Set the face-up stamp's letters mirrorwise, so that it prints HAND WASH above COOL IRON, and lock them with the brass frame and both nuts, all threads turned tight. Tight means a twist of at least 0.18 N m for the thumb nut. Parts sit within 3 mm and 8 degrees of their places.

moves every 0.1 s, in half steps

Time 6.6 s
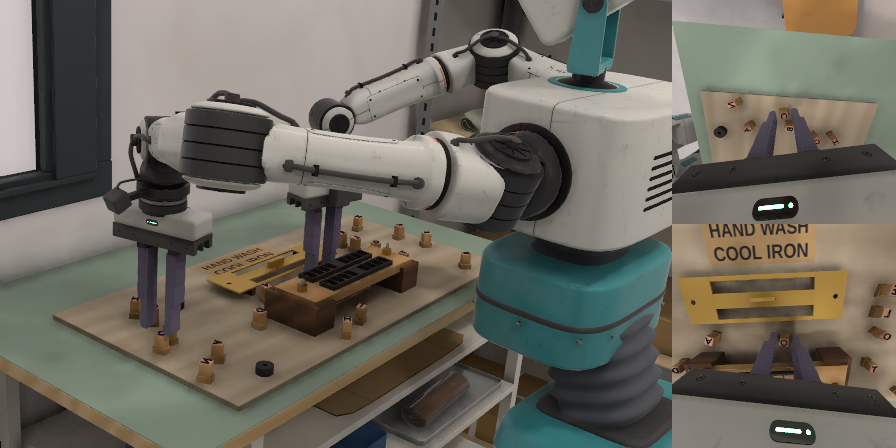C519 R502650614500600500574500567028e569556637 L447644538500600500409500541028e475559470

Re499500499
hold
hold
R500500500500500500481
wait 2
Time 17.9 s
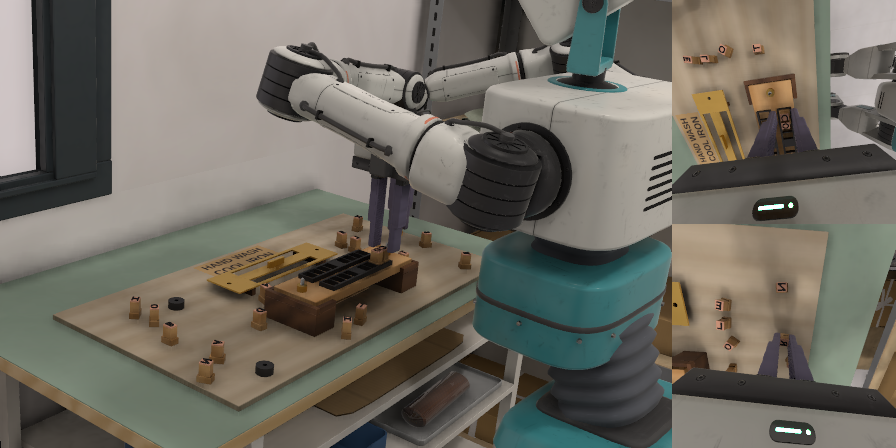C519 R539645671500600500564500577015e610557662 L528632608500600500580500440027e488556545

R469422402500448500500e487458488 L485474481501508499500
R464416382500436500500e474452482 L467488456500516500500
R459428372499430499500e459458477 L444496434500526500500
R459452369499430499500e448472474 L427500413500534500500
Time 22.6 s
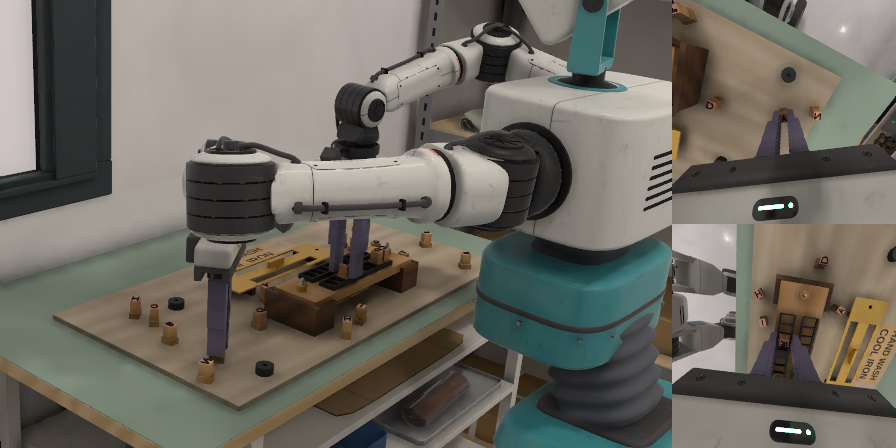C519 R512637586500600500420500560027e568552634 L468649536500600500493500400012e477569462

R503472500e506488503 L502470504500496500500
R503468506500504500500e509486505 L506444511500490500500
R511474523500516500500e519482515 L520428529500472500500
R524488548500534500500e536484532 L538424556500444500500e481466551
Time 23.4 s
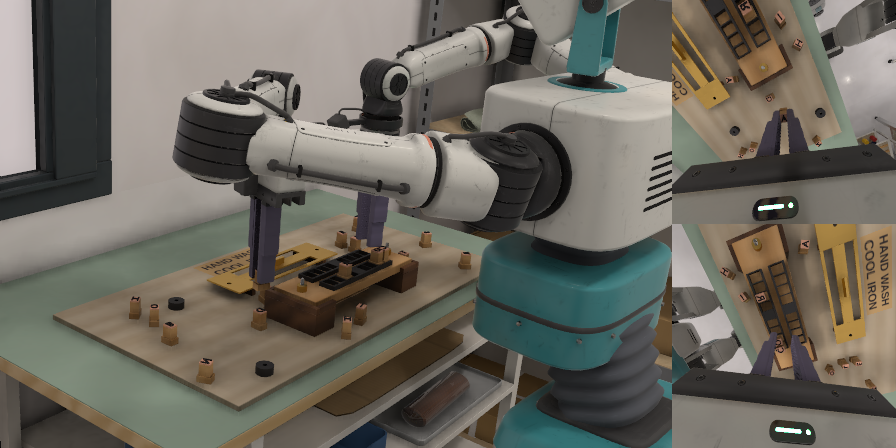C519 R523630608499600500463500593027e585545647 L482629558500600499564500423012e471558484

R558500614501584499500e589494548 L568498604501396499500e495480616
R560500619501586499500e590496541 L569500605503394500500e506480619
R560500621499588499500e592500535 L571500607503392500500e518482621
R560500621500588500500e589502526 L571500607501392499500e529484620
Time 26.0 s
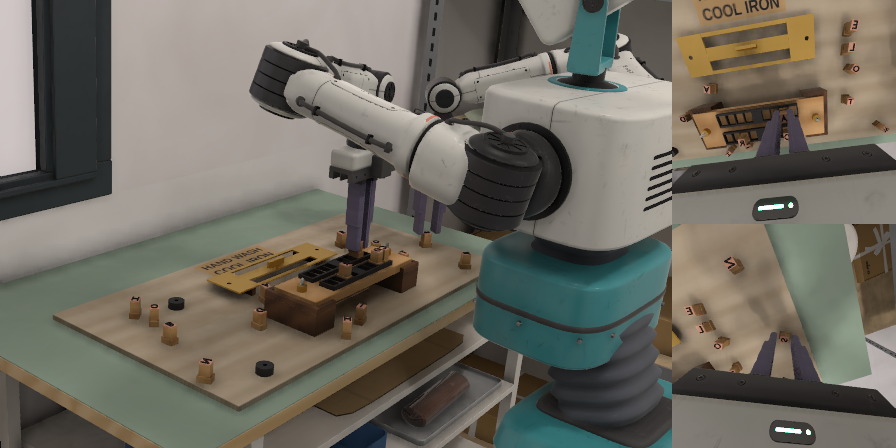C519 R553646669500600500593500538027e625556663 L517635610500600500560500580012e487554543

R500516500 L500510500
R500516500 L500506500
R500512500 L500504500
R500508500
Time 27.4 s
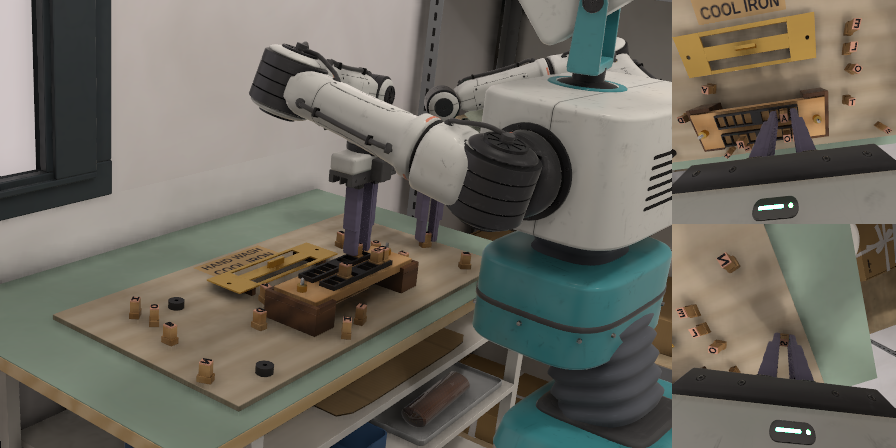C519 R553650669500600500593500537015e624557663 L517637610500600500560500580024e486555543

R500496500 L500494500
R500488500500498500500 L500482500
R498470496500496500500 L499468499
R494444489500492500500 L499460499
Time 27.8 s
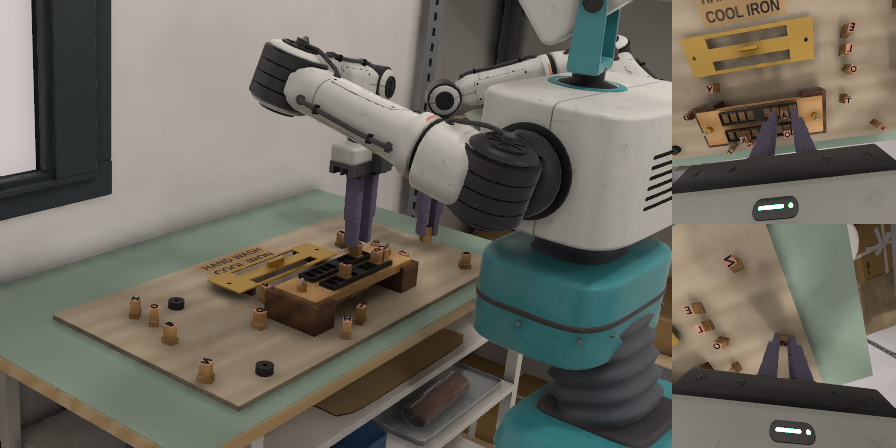C519 R553645668500600500592500539015e625556663 L517632610500600500560500580024e486553542

R479424470501476499500e491464492 L491468489500494500500
R462416441501454499500e468454487 L474484472500482500500
R443426414500436500500e448460486 L453496447500468500500
R432450396500422500500e431474484 L432500423500454500500e457486416
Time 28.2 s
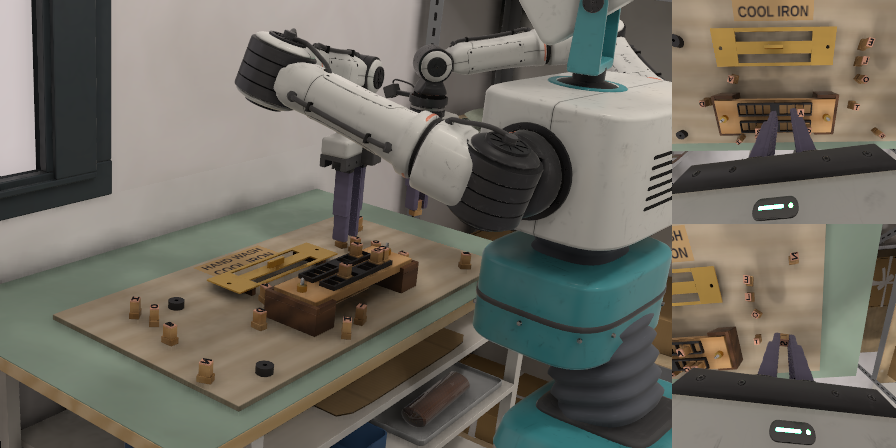C519 R543629654500600500571500571015e619548661 L509628602500600500545500589024e482550535

R426476388500416500500e415486480 L420500406500444500500e456486396
R425492386499414499500e407494475 L414500398499440499500e460492386
R425498386499414499500e404498470 L412500397499438499500e468498383
R425500386499414501500e403504461 L411502396499438499500e478504384
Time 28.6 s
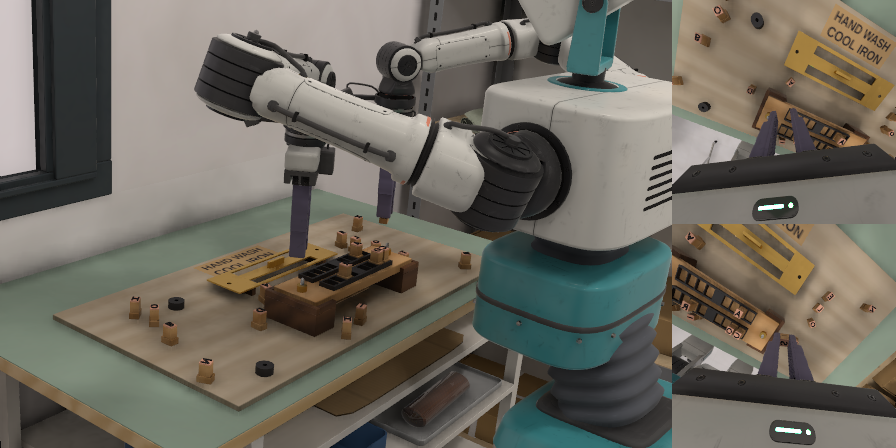C519 R527627628501600500512499599015e599546655 L490628579500600501500499600024e474549510

R425502386499414501500e405508453 L412500397497440500500e488508384
R426500388499414501500e405512444 L412500397497440500500e497512390
R426500388499414501500e409514437 L420500406499444501500e505512402
R426500391499416501500e414516428 L434502421499454501500
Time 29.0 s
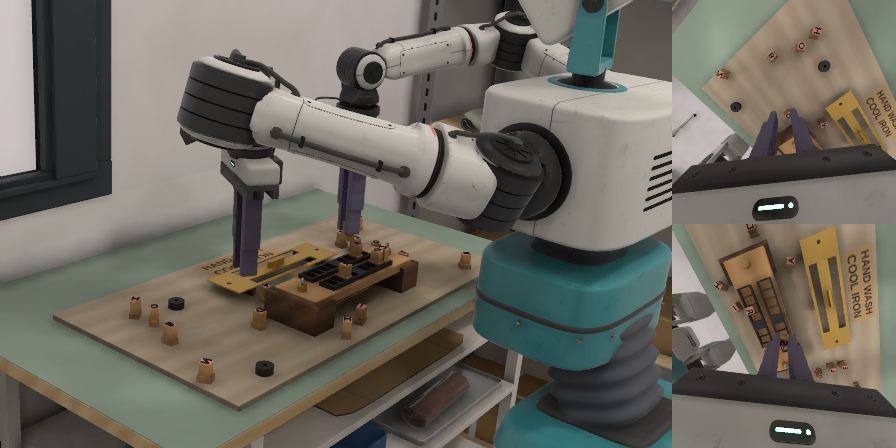C519 R511627603501600500449500586015e577548642 L472628558500600501457499590024e473551485

R436504404500426503500e427520432 L455502446499468501500
R451510426500442503500e446518443 L474504472497484500500
R469518453499462501500 L490504491499494501500
R483530480499482501500
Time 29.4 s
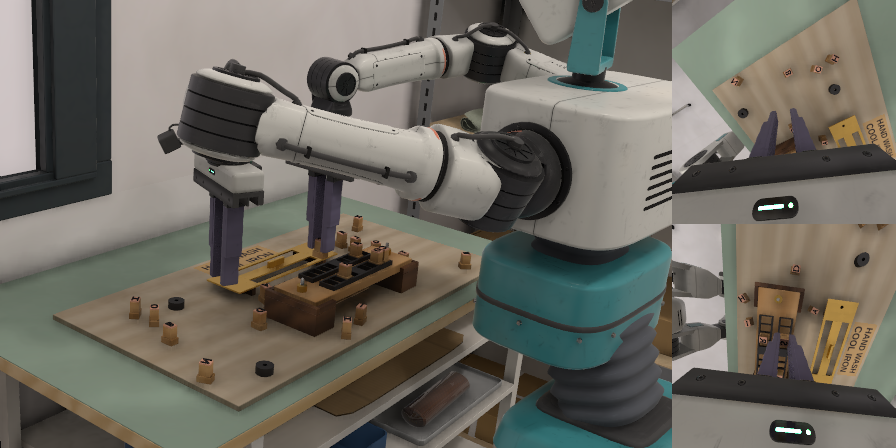C519 R501630589500600500420500560015e564552629 L467629552500600500447500585024e474553478

R494530495
R500520500 L501500501
R500510500
hold
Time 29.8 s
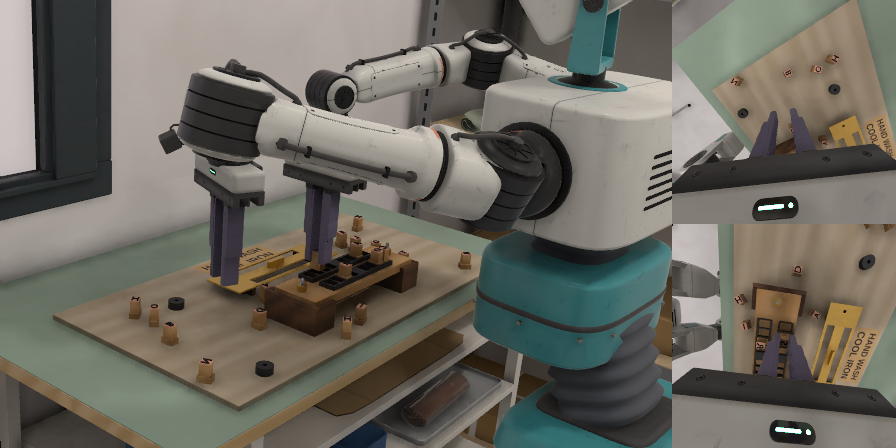C519 R501634589500600500420500560015e563555629 L467629552500600500447500585024e474553478

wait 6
R500502500
R500504500
R500506500
R500508500
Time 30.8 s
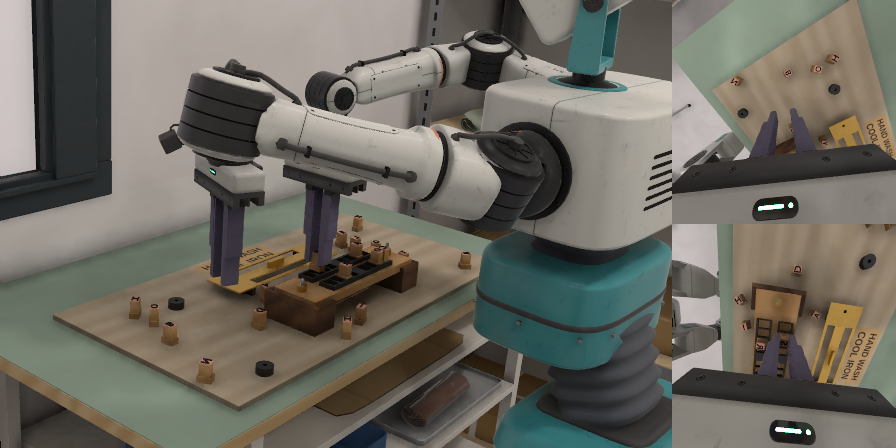C519 R501634589500600500420500560015e563556629 L467629552500600500447500585024e474553478

R500510500
R500512500
R500510500
R499508501
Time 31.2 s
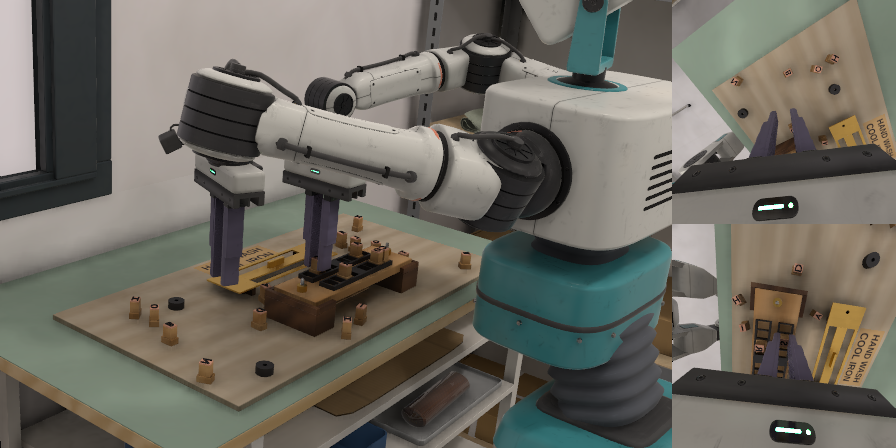C519 R501637589500600500420500560015e563557629 L467629552500600500447500585024e474553478

hold
hold
R500502500500500500512
hold
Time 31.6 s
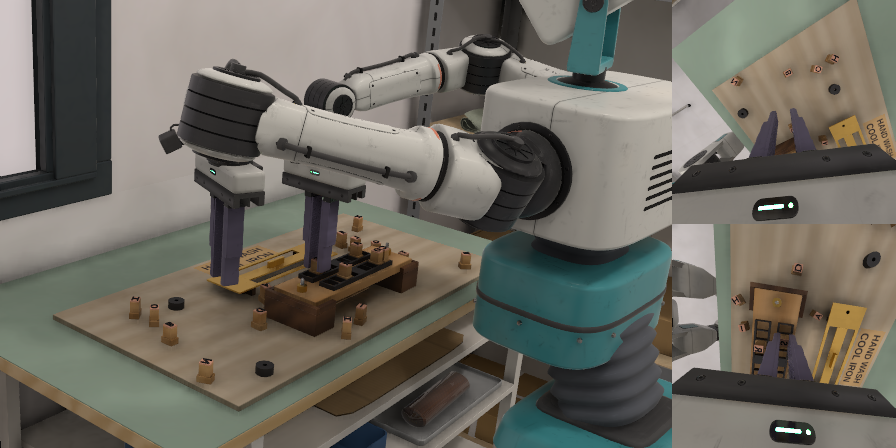C519 R501637589500600500420500560017e563557629 L467629552500600500447500585024e474553478

hold
hold
R500498500
R500486500 L500500503
R500474500 L502500507
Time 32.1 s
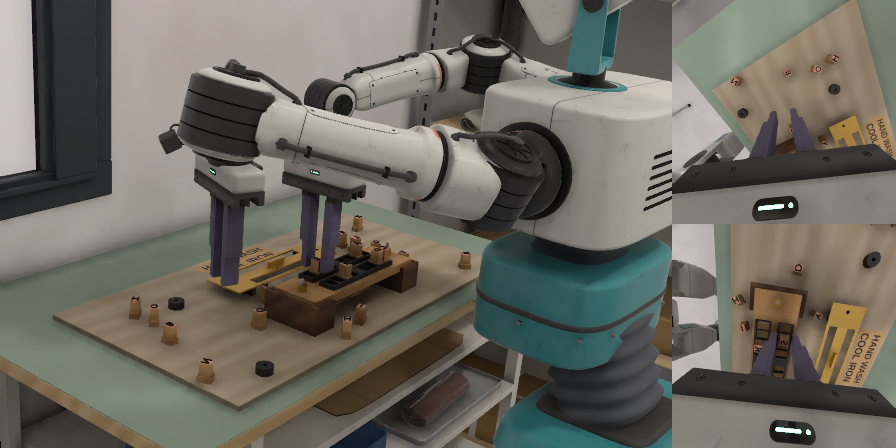C519 R501636589500600500420500560027e563557629 L467629552500600500447500585024e474553478

R502470504500502500500 L508500518
R503470511500506500500 L513500533500500500504
R508480539500516500500e518482519 L518500551
R513494569500530500500e530486535 L522500565
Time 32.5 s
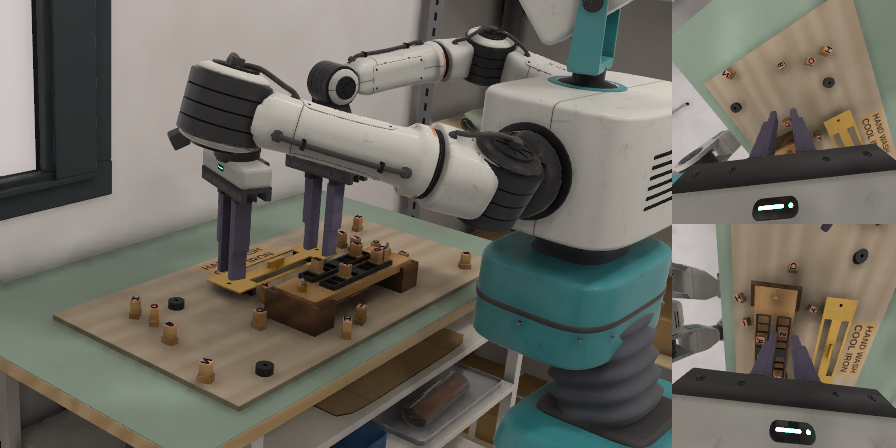C519 R501630593500600500424500565027e565553631 L470629559500600500447500585026e472552485

R519500601500544500500e542496552 L527500578
R523500621500554500500e551498557 L530500583
R527500632500558500500e555498555 L528502582
R525500633500558500500e555502550 L527504575
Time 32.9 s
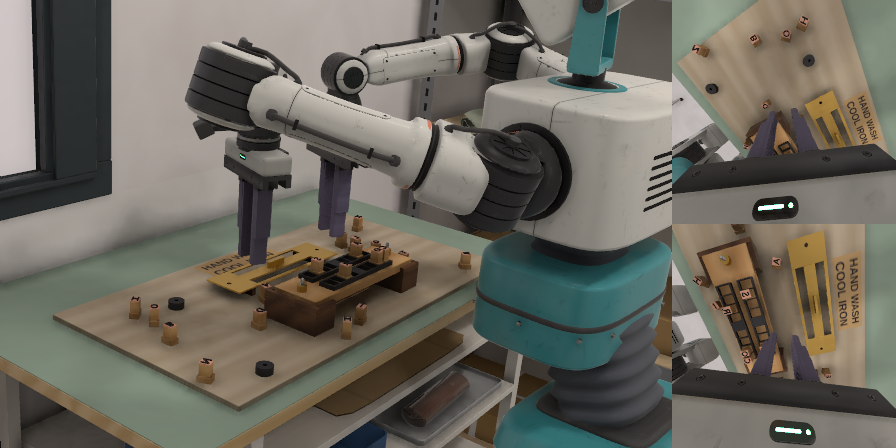C519 R506630618500600500454500589027e577552643 L476630577500600500447500585028e472550503

R525500633500560500500e547502540 L522520563
R527500632501560499500e546504533 L517536547
R525500633501560499500e538506526 L509550529
R525500633500558500500e529508521 L504556514
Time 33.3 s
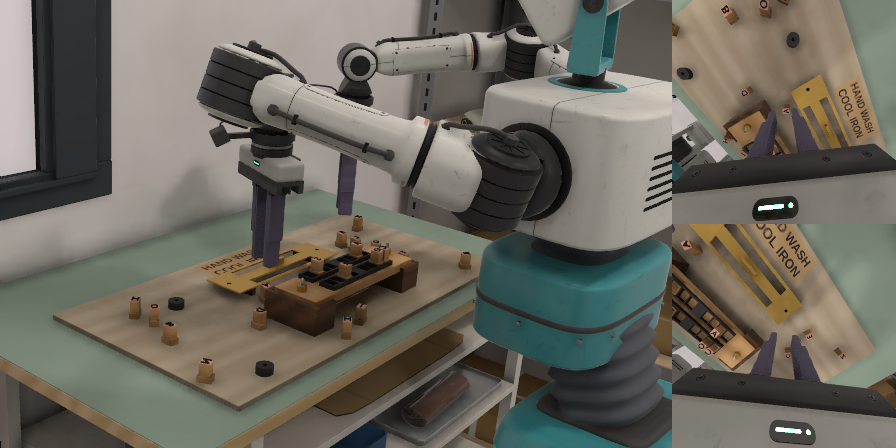C519 R512630647500600500498500600027e587554651 L480637588500600500447500585028e474553515

R525500633500558500500e523510516 L502544504
R525504630503558500500e509518511 L501524501
R523518618503554500500e499522504 L500510500
R519536601500546500500
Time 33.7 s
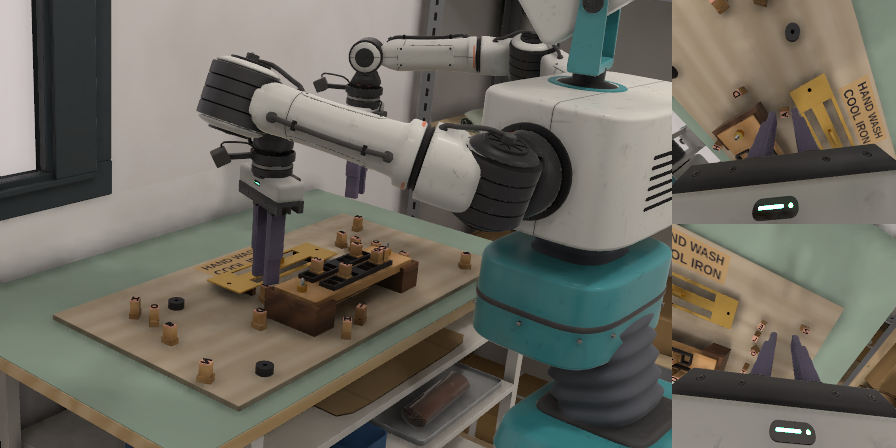C519 R518632675500600500541500591027e589557654 L480643588500600500447500585028e473556516

R511548569501530501500
R505556537503514500500
R501542514503504500500
R499524501
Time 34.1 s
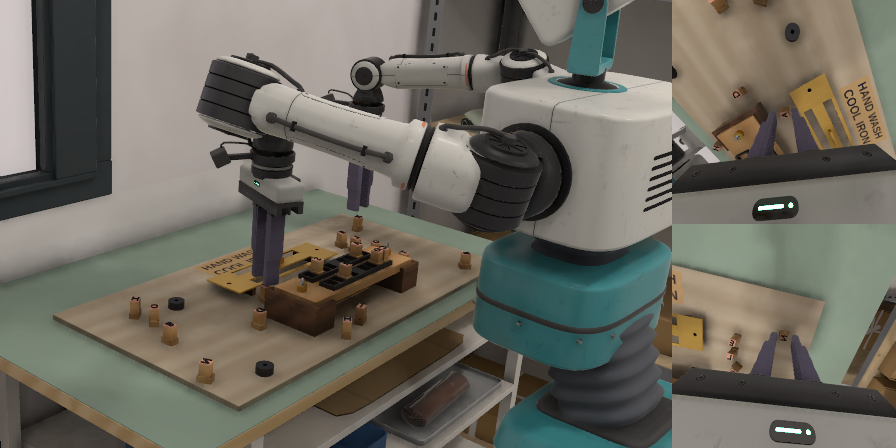C519 R520642685500600500554500584027e587565653 L480643588500600500447500585028e473556516

R499510499
hold
hold
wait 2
L499502501
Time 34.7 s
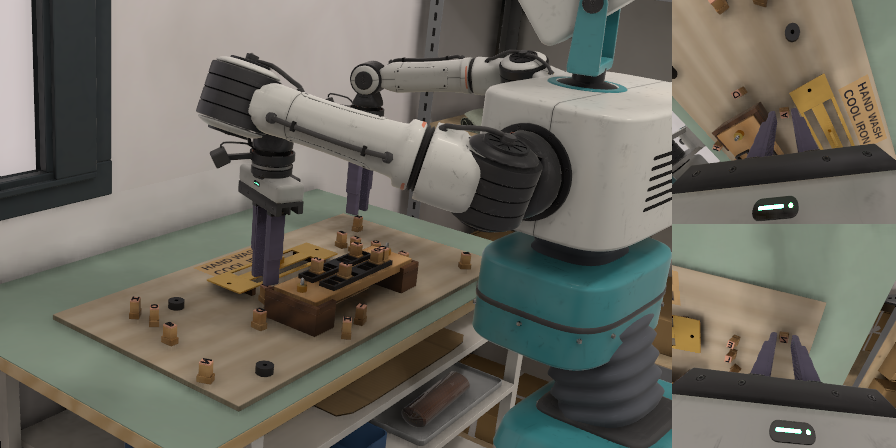C519 R520643685500600500554500584027e587565653 L480643588500600500447500585028e473556516

L499506501
L501510501
L500516500
L500518500
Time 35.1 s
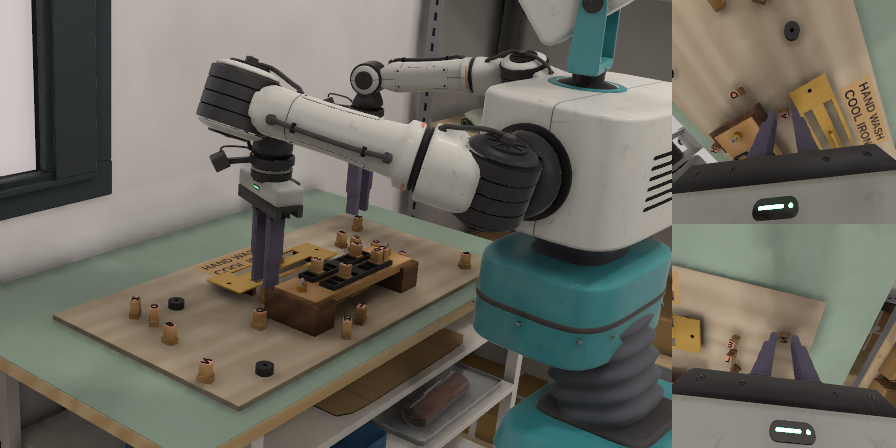C519 R520643685500600500554500584027e587565653 L480645589500600500447500585028e473557517

L500516500
L500512500
hold
hold
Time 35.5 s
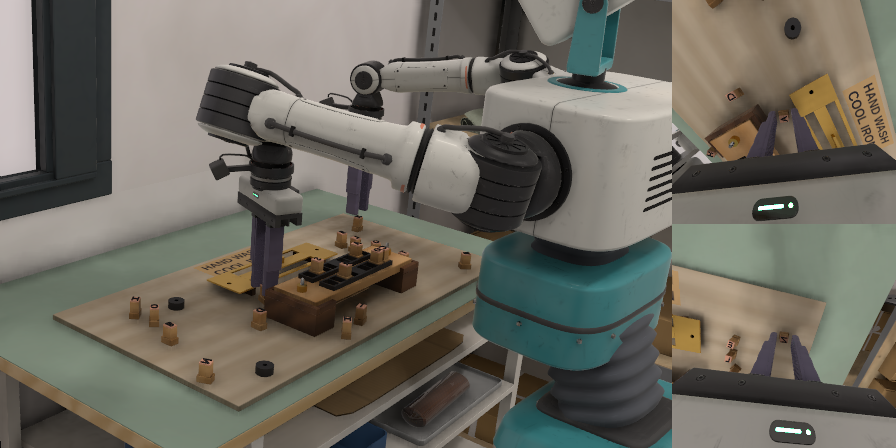C519 R520643685500600500554500584027e587565653 L480648589500600500447500585028e473558517

hold
L500500500499500499480
hold
L500500500500500500500
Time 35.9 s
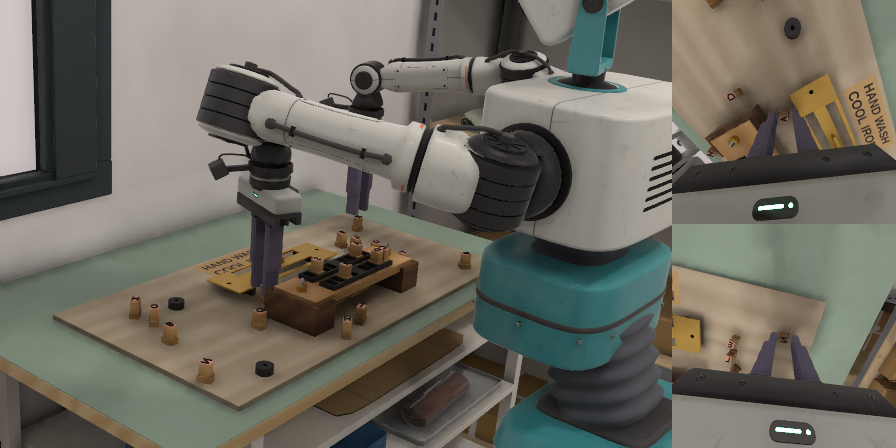C519 R520643685500600500554500584027e587565653 L480648589500600500447501585028e473559517

hold
L500500500
hold
L500496500500502500500
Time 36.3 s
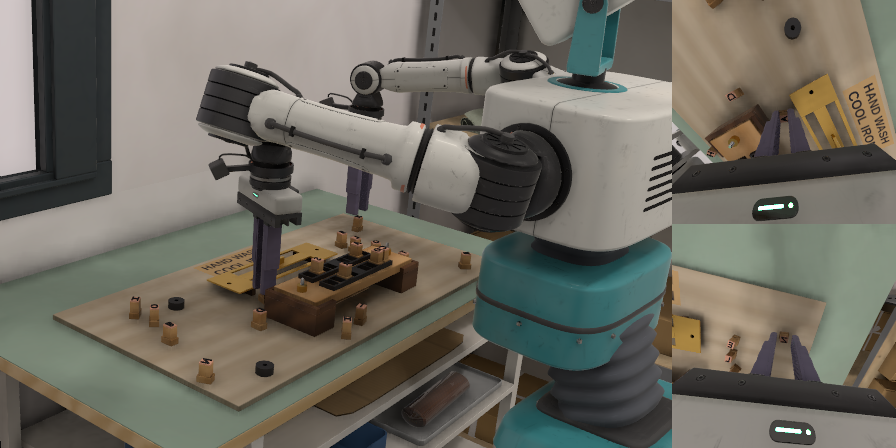C519 R520643685500600500554500584027e587565653 L480648589500600500447500585015e473558517

L503490500500504500500
L507470501500518500500
L511444502500542500500
L520424505500568500500e505466494
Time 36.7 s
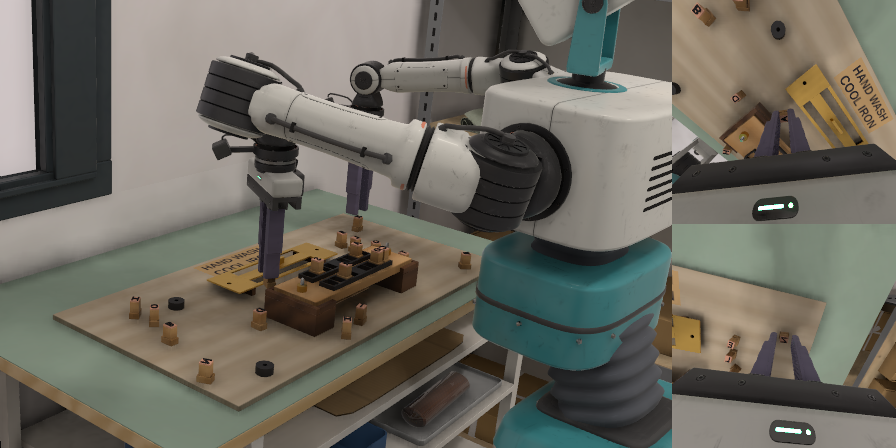C519 R519643685500600500554500584027e587565653 L482639589500600500468500595015e473556516

L529420504499590499500e508464500
L530434506499602499500e507474504
L532458507500606500500e505490507
L533480505500608500500e502502510
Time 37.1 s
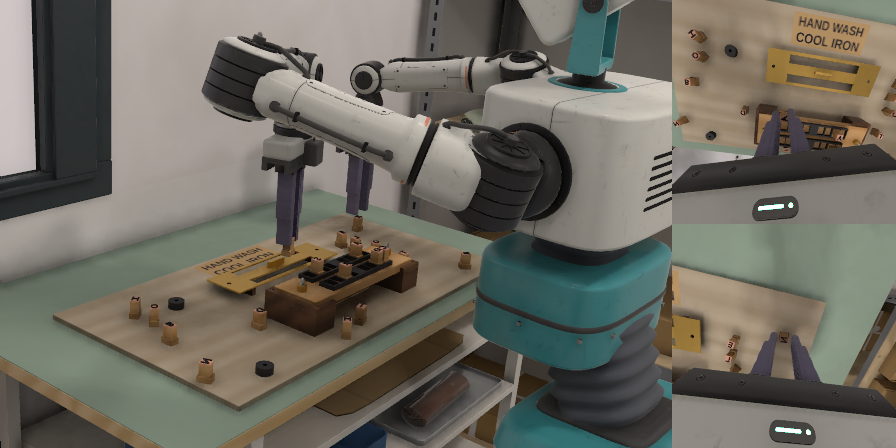C519 R520644685500600500554500584027e587565653 L489627590500600500544500590015e475550517

L533494505500608500500e502506513
L532500507500608500500e502508513
L532502507500608500500e502510515
L532500507500608500500e502510515
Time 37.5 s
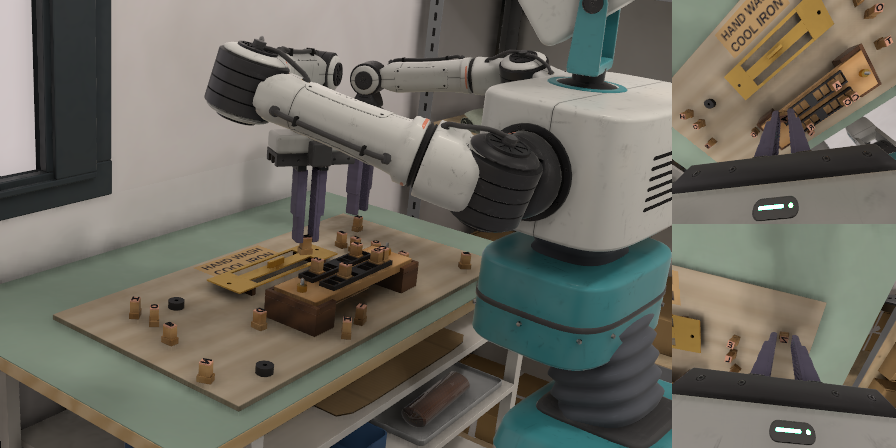C519 R519643685500600500554500584027e587565653 L496626592500600500596500529015e475552519

L530500506500608500500e502508513
L531500504500604500500e502508513
L530500506500596500500e502508513
L523504504500578500500e504508514
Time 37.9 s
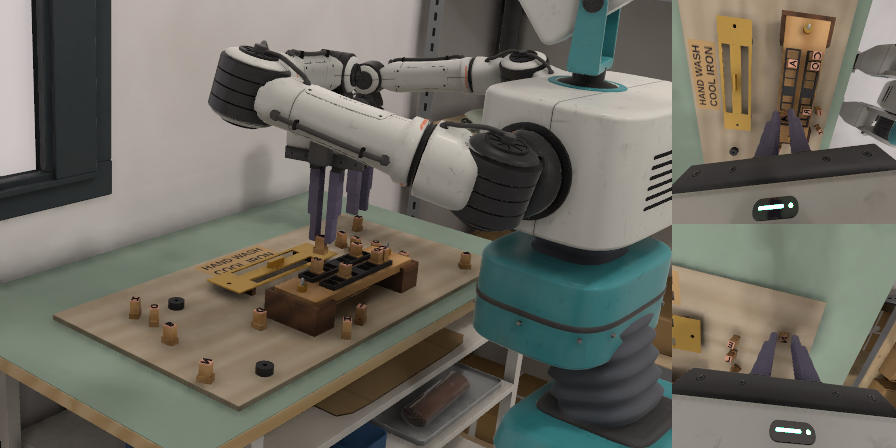C519 R520643685500600500554500584027e587565653 L503626593500600500590500456015e476554522

L514508502500552500500
L507514501500526500500
L503522500500510500500
L500524500
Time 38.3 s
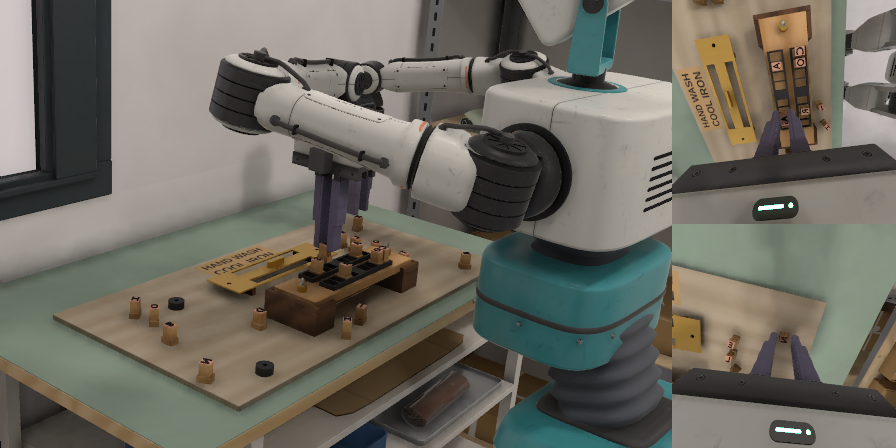C519 R520643685500600500554500584027e587565653 L504630593500600500580500440015e476556524

L500516500
L500508500
hold
hold
L500500500
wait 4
R500502500 L500502500
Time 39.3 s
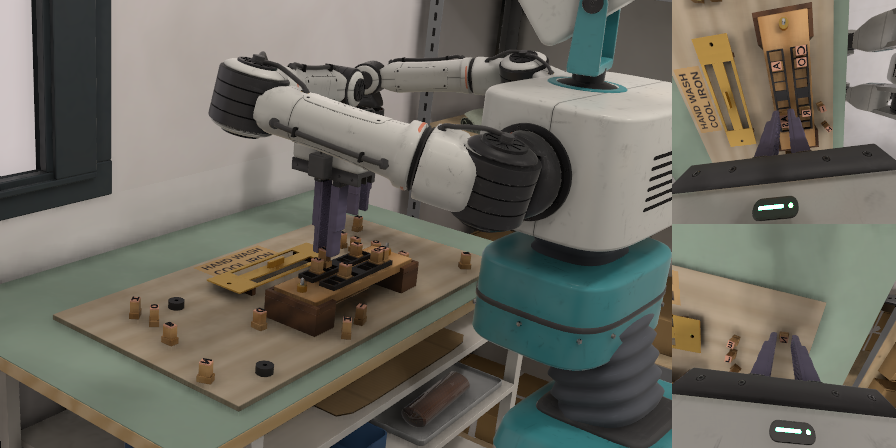C519 R520643685500600500554500584027e587565653 L504632593500600500580500440015e476557524

R500506500 L499504499
R500508500 L499506499
R500508500 L500508500
R500512500 L500510500
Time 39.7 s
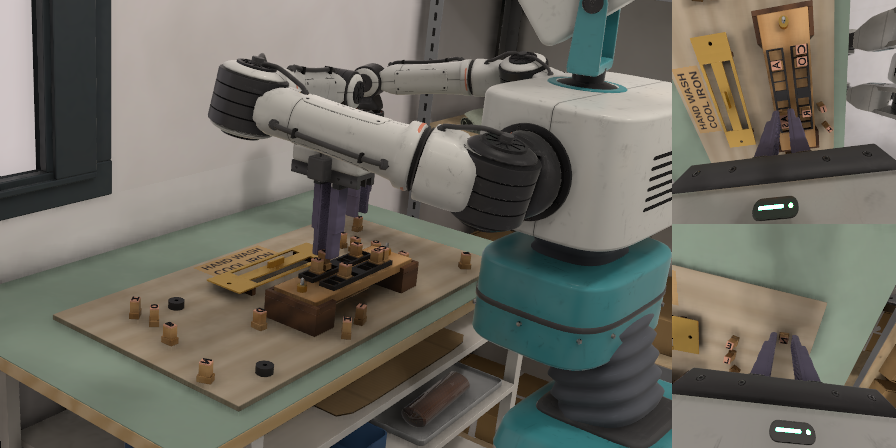C519 R520645685500600500554500584027e587566653 L504633593500600500580500440015e475558524

R500516500 L500510500
R500518500 L500510500
R500516500 L500508500
R500512500
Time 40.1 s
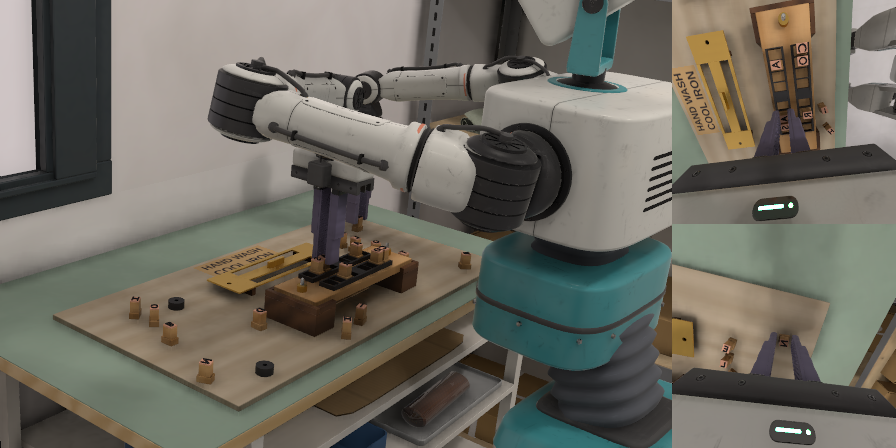C519 R520649685500600500554500584027e587568653 L504635593500600500580500440015e475559524

R500508500
hold
R500502500
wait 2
R500500500500500500481 L500502500500500500512
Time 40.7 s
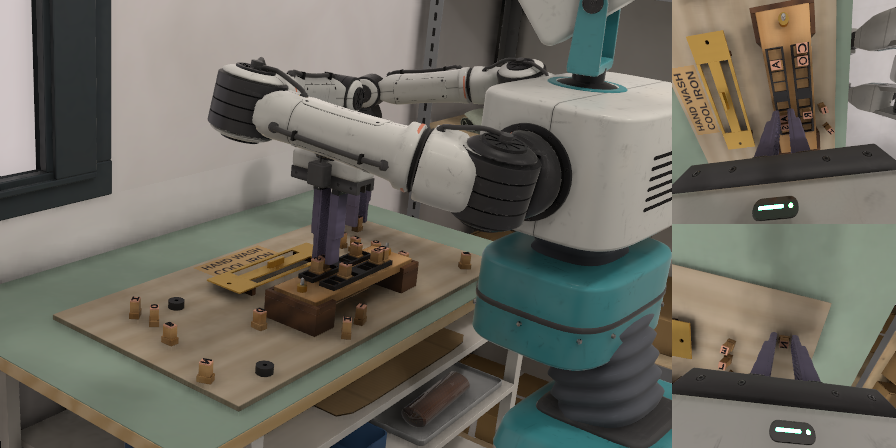C519 R520650685500600500554500584027e587569653 L504635593500600500580500440015e475559524

hold
hold
hold
hold
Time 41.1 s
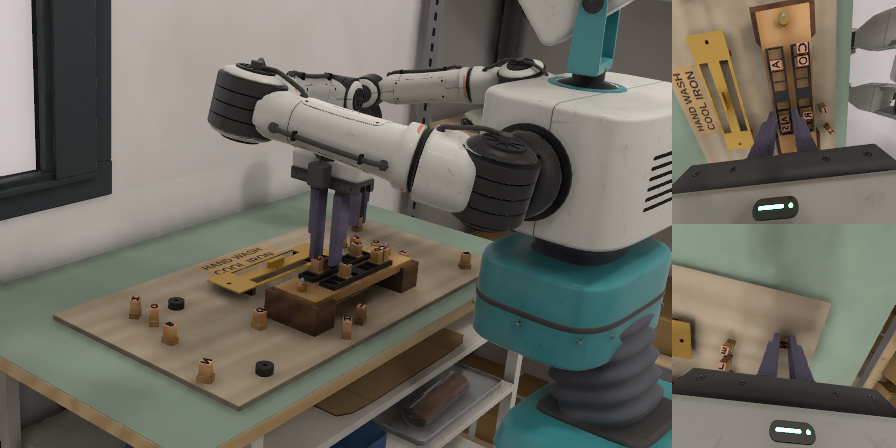C519 R520650685500600500554500584015e587569653 L504635593500600500580500440027e475559524

hold
L500498500
R500492497500498500500 L500488500
R499480489500494500500 L500480500
R498456460500480500500e515460508 L496476499500502500500
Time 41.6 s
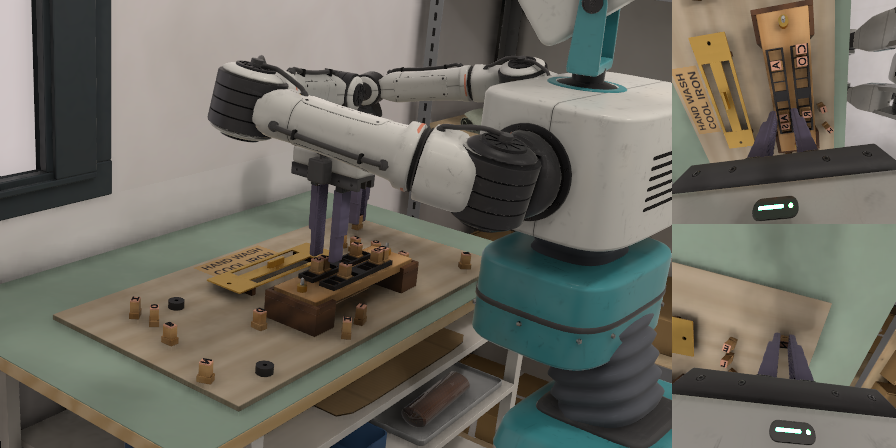C519 R520648684500600500552500585015e587567654 L504633593500600500580500440027e475558524

R493434430500462500500 L486478495500504500500
R492418398499444499500 L465486488500512500500
R491418376499434499500 L444496479500520500500
R492440366499428499500 L422500470500528500500e485504451
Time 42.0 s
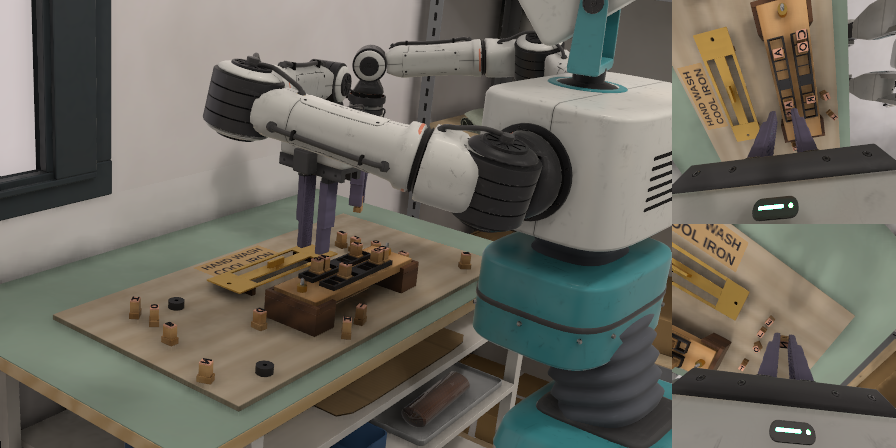C519 R518632664499600501516499599015e592555655 L497630590500600500574500433027e474558519

R491464363499426499500 L405500465500536500500e484506443
R490484362499426499500 L396500463500538500500e487506445
R489496363499426499500 L395502462500540500500e490508451
R489500363499426499500 L395500462500540500500e493506456
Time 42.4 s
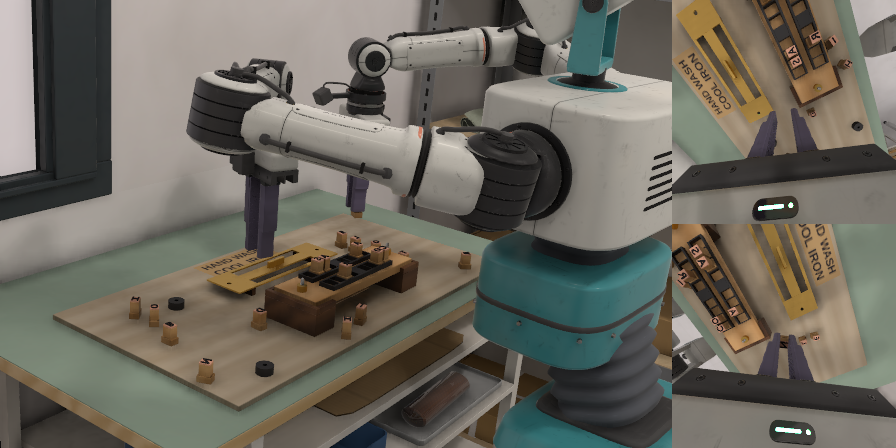C519 R516627634500600501460499592015e588551651 L475630582501600500553500415027e471559507

R490500367499430499500 L393500460499540501500
R493502389499440499500e459494468 L393500460500540503500
R494502414497454500500 L395502462501540501500
R496506448497472500500 L398502464501538501500
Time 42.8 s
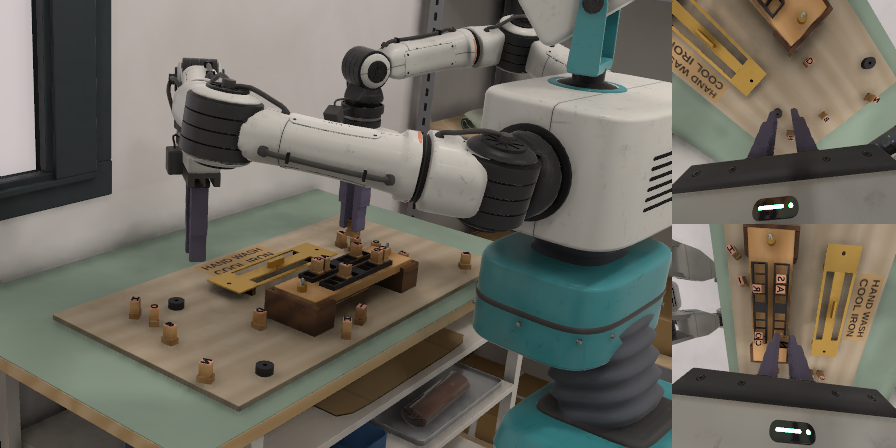C519 R514627609500600501424500564015e579550645 L451630573501600500525500403027e470561501

R497514476500488500500 L405504465499536501500
R498524493500496500500 L422518473499530501500
R500530500 L445534480500522503500
R501526501 L467550489500512503500e499516504
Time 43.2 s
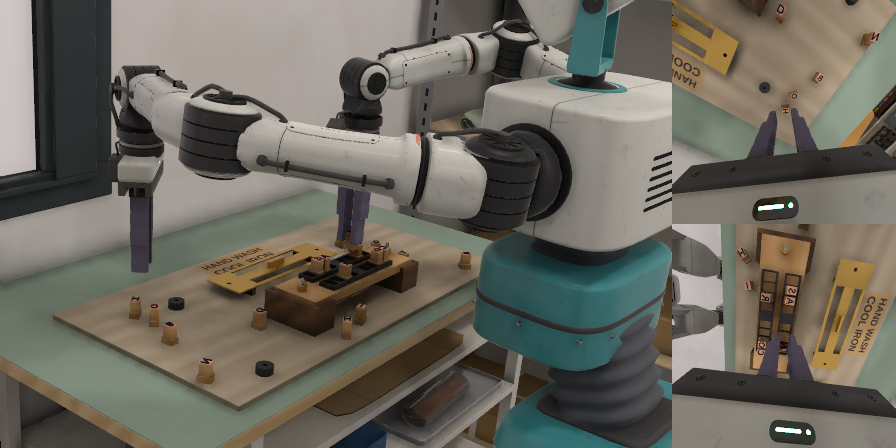C519 R514631606500600500420500560015e577552644 L434634567501600500503500400027e470565501

R501516501 L486554495501506501500
L497542500
L500524500
hold
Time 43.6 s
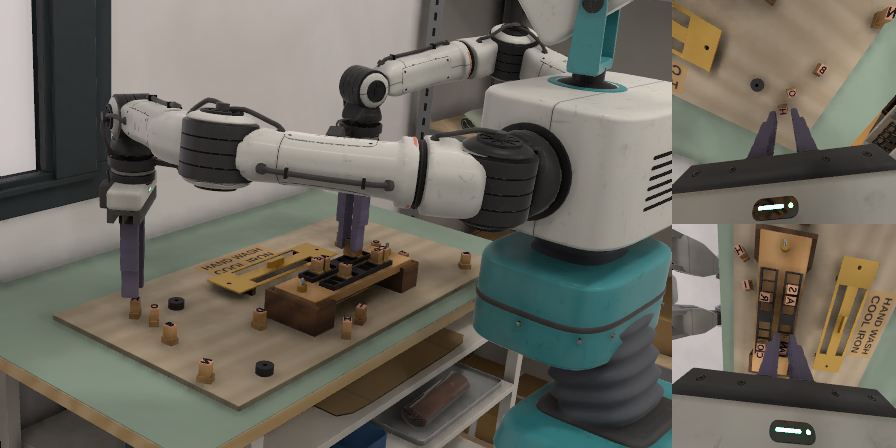C519 R514634606500600500420500560015e577553644 L432643566500600500501500400027e470568502

L501502501
hold
hold
hold
R499502499 L500504500
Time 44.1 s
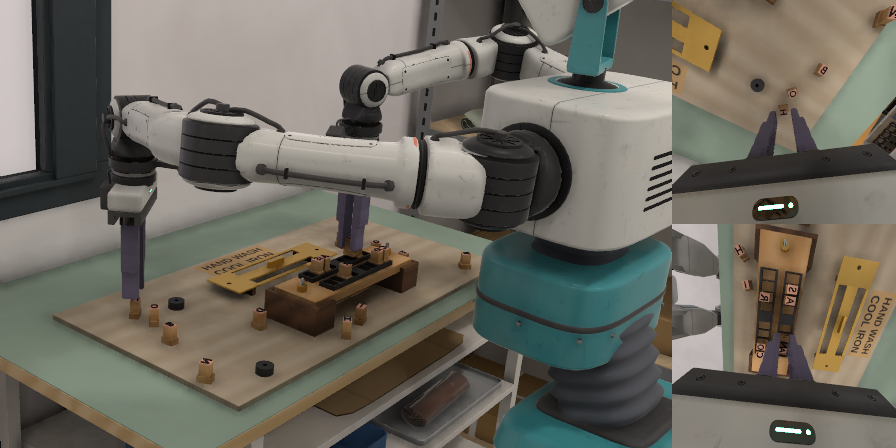C519 R514633606500600500420500560015e577553644 L432643567500600501501501400027e469568502

R499504499 L500508503499498501500
R499506499 L500508503
R500508500 L500508500
R500510500 L499512499
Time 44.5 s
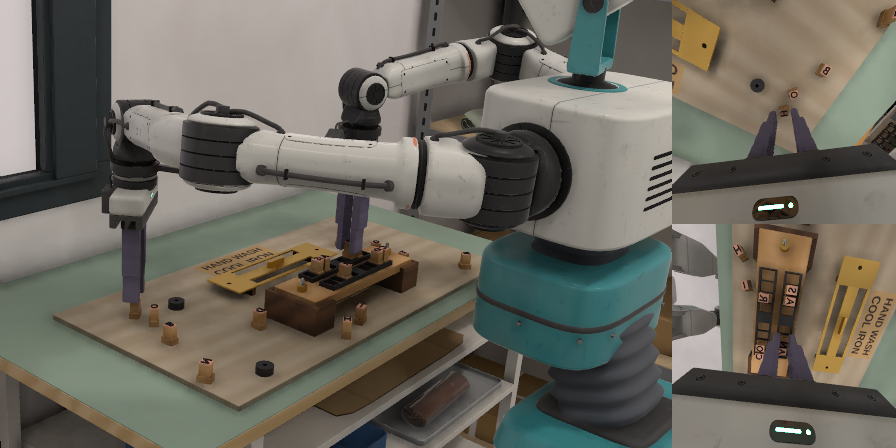C519 R514635606500600500420500560015e577554644 L432645567500600500502500400027e470569502

R500512500 L500516500
R500510500 L499516501
R500508500 L500514500
L500512500
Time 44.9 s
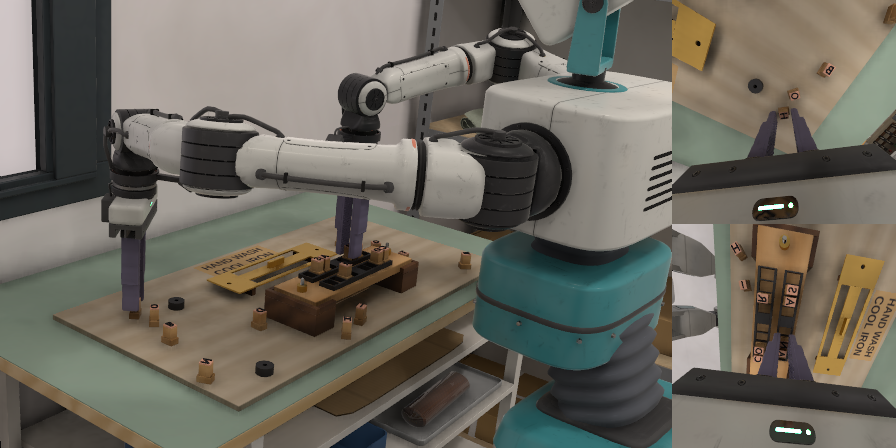C519 R513637606500600500420500560015e576555644 L432649567500600500502500400027e470571502

L500510500
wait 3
R500502500500500500512 L500500500500500500481
hold
L500500500
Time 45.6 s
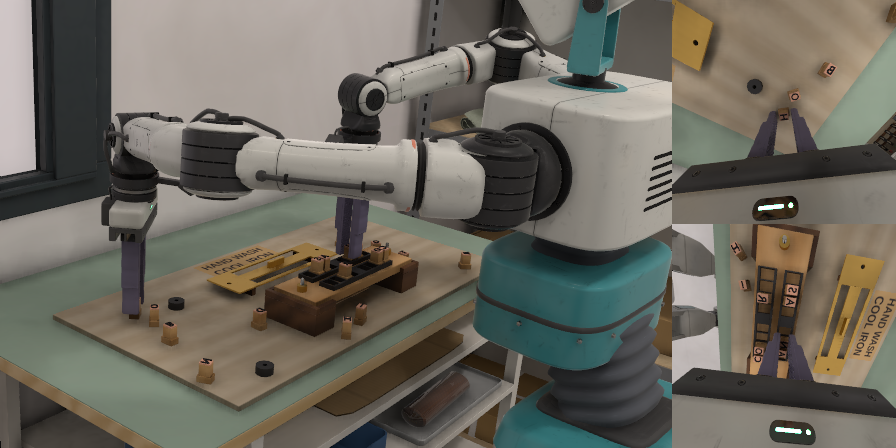C519 R513637606500600500420500560015e576555644 L432650567500600500502500400027e470571503

hold
hold
hold
R500492500 L500496500
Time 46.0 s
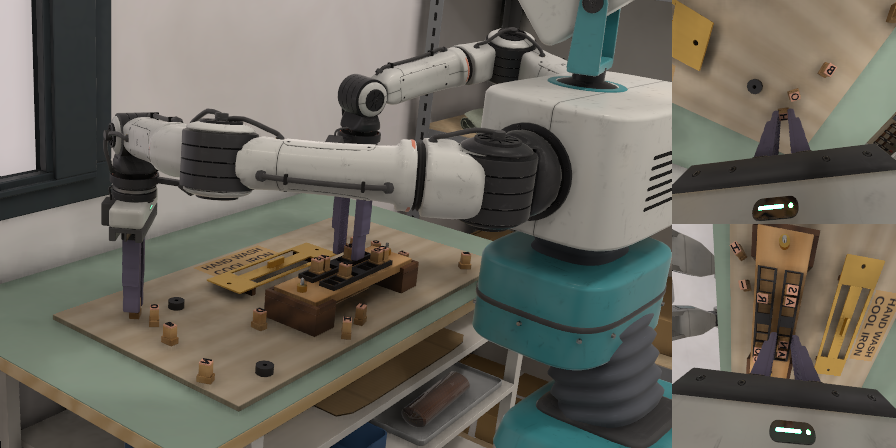C519 R514637606500600500420500560027e576555644 L432650567500600500502500400015e470571503

R500480500 L500488500
R500472503500498500500 L509470502501496499500
R502470507500496500500 L524446506501490499500
R508476518500488500500e515484508 L550434513499480499500e501462487
